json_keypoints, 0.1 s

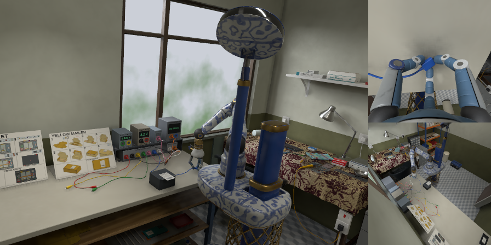R 422 -60 29, 4 -7 -100, -52 -86 4, 23, tips 0 -20 147, 16 9 146, -17 10 146. Base. Camera -876 1141 818, 75 -61 -26, -61 -79 9
{"arm": {"points": [416.8, -52.2, 148.8, 432.7, -42.3, 28.3, 410.7, -78.7, 30.0], "thumb": [0.0, -19.6, 146.6], "index": [16.1, 9.3, 145.8], "middle": [-17.2, 9.8, 146.3]}, "base": [0.0, 0.0, 0.000]}

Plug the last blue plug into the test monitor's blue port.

{"arm": {"points": [417.0, -52.3, 137.5, 432.3, -42.3, 17.1, 411.2, -78.6, 18.7], "thumb": [0.0, -19.4, 145.7], "index": [16.2, 9.2, 145.8], "middle": [-16.1, 9.9, 146.3]}, "base": [0.2, 0.0, 0.000]}
